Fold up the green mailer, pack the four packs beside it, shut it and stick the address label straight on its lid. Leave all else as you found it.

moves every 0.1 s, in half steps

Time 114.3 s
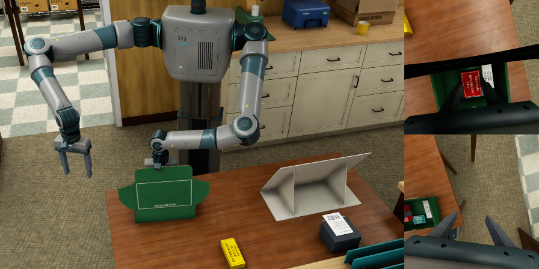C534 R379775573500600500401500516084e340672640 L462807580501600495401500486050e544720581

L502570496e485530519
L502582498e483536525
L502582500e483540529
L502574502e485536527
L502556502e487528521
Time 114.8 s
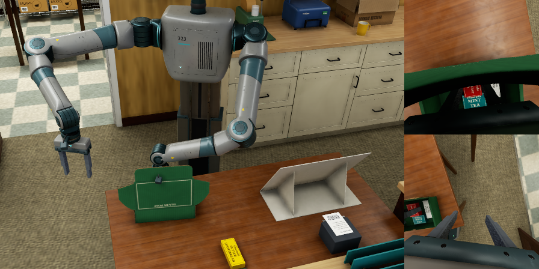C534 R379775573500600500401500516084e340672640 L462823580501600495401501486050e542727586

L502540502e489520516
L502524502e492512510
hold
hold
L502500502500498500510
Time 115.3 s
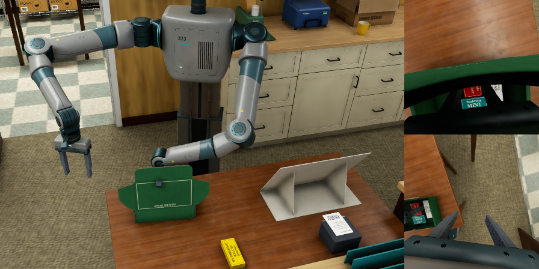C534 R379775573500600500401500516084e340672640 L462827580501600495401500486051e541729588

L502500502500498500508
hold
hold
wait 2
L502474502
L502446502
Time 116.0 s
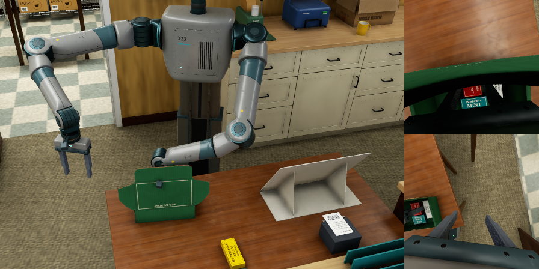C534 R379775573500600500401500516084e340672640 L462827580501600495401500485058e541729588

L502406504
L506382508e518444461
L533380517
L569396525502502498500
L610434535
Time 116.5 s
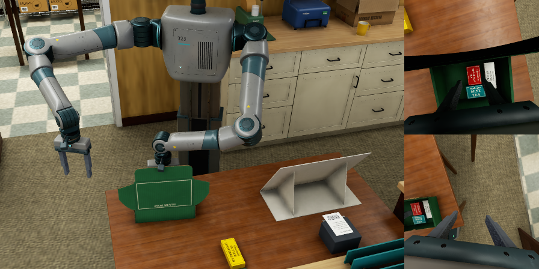C534 R379775573500600500401500516084e340672640 L465806582500600495401500486058e548720581

L636464542504504500500e628482491
L652490548e642490502
L658498547504504500504e647488512
L658500549e647488520
L658500547506502498505
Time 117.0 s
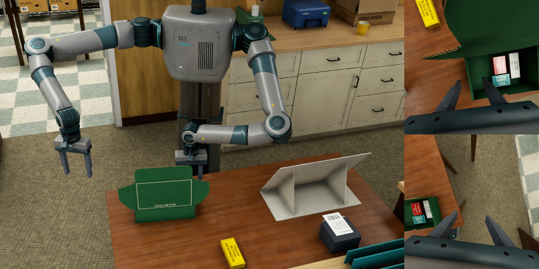C534 R379775573500600500401500516084e340672640 L495802590500600496401500488062e577717581

L658500537
L657500521506500500500
L647502484504498500500e638454542
L634504444504496500505
L600504402502492500500
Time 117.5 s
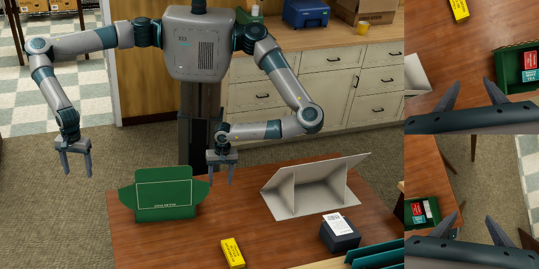C534 R379775573500600500401500516084e340672640 L523802593500600499401500488070e607710590

L567506371502488500503
L534506352502486500500e497470484
L513506343500486498500e469480471
L503506342500486500500e452484464
L501506342498486500504e442494464
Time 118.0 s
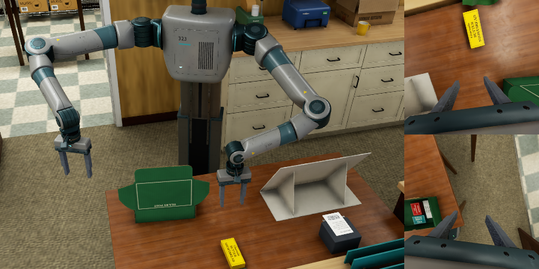C534 R379775573500600500401500516084e340672640 L534804562500600501402501479073e609704588

L501506342498486500500e434496463
L502508346498488500500e424504463
L502518352498488500500e414512466
L502530368498490500503e409522472
L504540398e417530481
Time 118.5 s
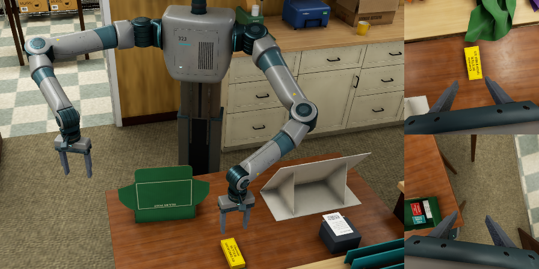C534 R379775573500600500401500516084e340672640 L535807530500600502405500470080e594705581

L505544434e434530491
L505532468
L503518488
hold
hold
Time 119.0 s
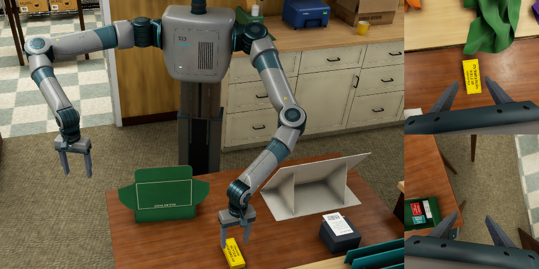C534 R379775573500600500401500516084e340672641 L535813521500600501405500469080e586708580

hold
hold
L500518504
L498540504498502500500
L498560504
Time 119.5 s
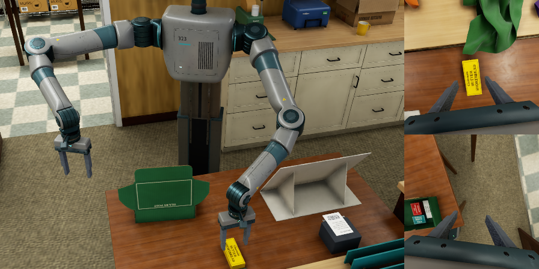C534 R379775573500600500401500516084e340672640 L535816521500600501405500469080e584710580

L498568504
L500562502
L500554502
L502532502
L502516504
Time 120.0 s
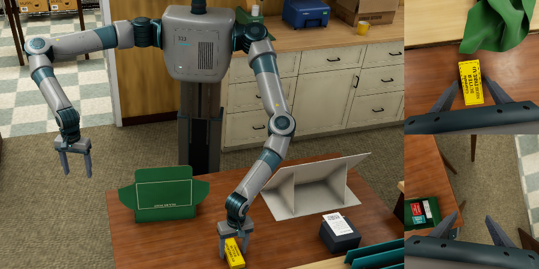C534 R379775573500600500401500516084e340672640 L535828522500600500405500470080e578718582

hold
L502498502500500500495
hold
hold
hold
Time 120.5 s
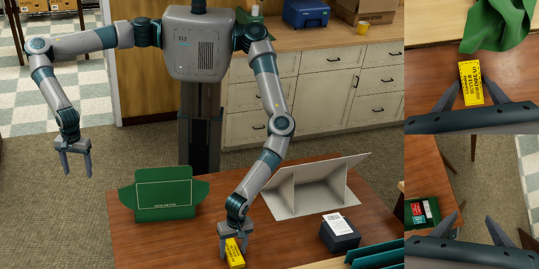C534 R379775573500600500401500516084e340672640 L535829522500600500405500470075e577718582

L502498502500500500494
hold
L502498502500500500460
L502498502500500500460
L502498502500500500490
L502498502500500500490
L502498502500500500490
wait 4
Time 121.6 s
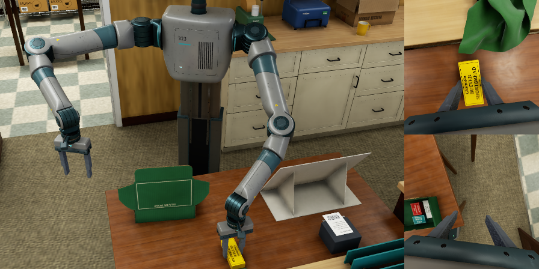C534 R379775573500600500401500516084e340672640 L535829521500600501405500470053e577718582

L502472504
L502442506e527464487
L500396508e553438484
L501370518500502500500e565424483
L500366548e582424495
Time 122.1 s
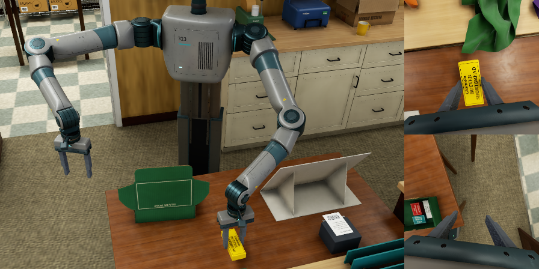C534 R379775573500600500401500516084e340672641 L534813523501600499405500470053e585710580

L502384588502506500500e588436506
L501424628502508502500e589456518
L500460654502510502500
L501486670502510502500
L499496674504512500500
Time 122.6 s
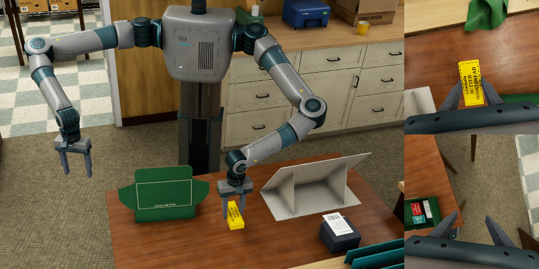C534 R379775573500600500401500516084e340672641 L534800549500600499403500476053e604701584

L499498676504512500500
L497500674504512500500e539518530
L495500674502510500500e529520527
L485500671502510500500
L457502656502510500500
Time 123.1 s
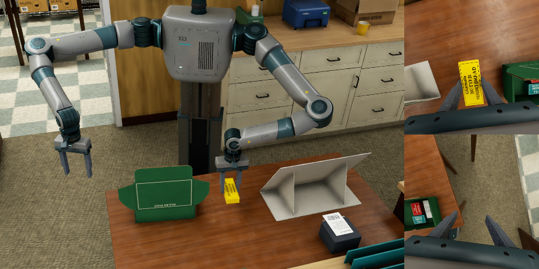C534 R379775573500600500401500516084e340672640 L533801581500600499402500483053e612705591

L422504635502510500500
L384508589e388560467
L358510542e360552456
L344512495e346538454
L341510469e344528461
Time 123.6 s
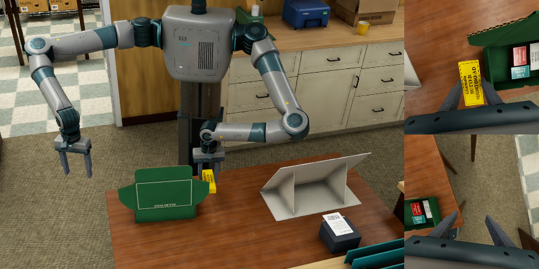C534 R379775573500600500401500516084e340672640 L507803597501600501401501487053e591716585

L344508455500498502500e351518468
L356508452e361514478
L382506459498498502500e387508487
L413504470498498502500e416506494
L449500482
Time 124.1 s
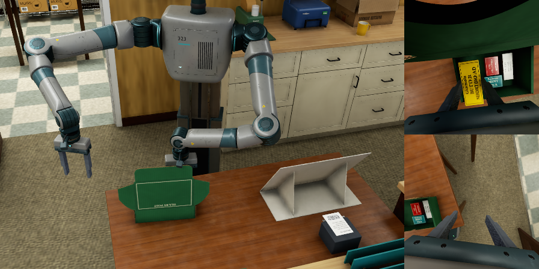C534 R379775573500600500401500516084e340672640 L480805588501600501401501486053e564719580

hold
hold
hold
L502498502
hold
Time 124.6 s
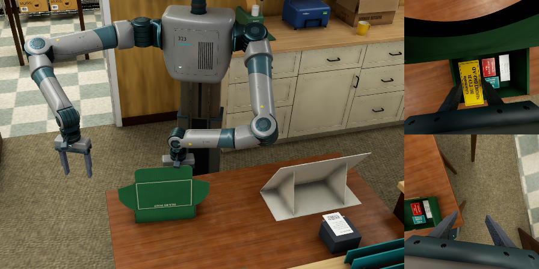C534 R379775573500600500401500516084e340672640 L479805587500600500401500485053e561719580

L500512502
L500534502
L500560502
L502578502
L502584502e487540525
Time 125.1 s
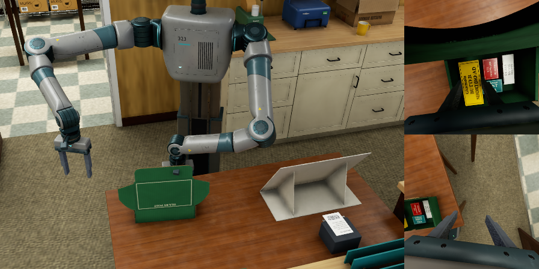C534 R379775573500600500401500516084e340672640 L478815587501600501401501486053e560724583

L502582502e487536525
L502568502e487530521
L502552502e489524516
L502534502e492516510
hold
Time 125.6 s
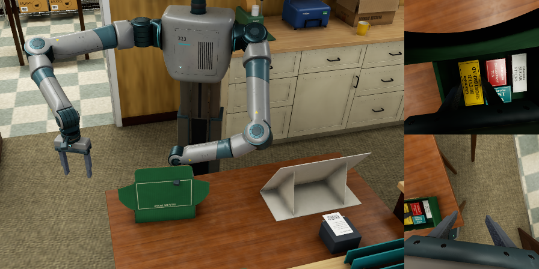C534 R379775573500600500401500516084e340672640 L478828587500600501401501486053e558730587

hold
hold
L504500502500500500510
L502500502500500500508
hold
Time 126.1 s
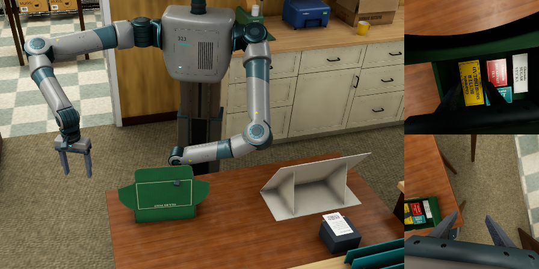C534 R379775573500600500401500516084e340672640 L478828587500600501401500486061e558730587

L502498502
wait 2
L502474502
L502446502
L500406500
L500378500e512440463
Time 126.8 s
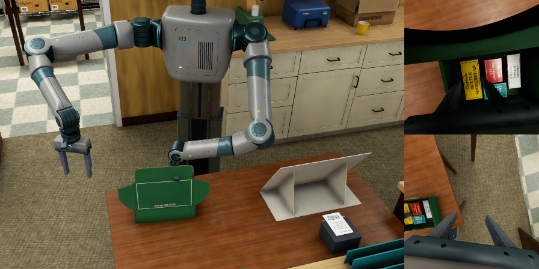C534 R379775573500600500401500516084e340672640 L478821587500600500401500485061e559727585

L502356502e512428457
L508346500e516420455
L534354501e538424462
L566370497e567428471
L604392496e601430482
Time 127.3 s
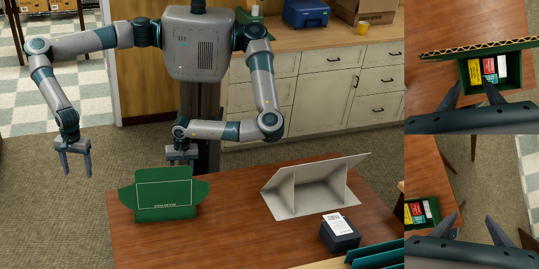C534 R379775573500600500401500516084e340672640 L484790587500600500401500486061e566712577

L630412493
L642422486
L643426476
L634426458
L628426443e625428529
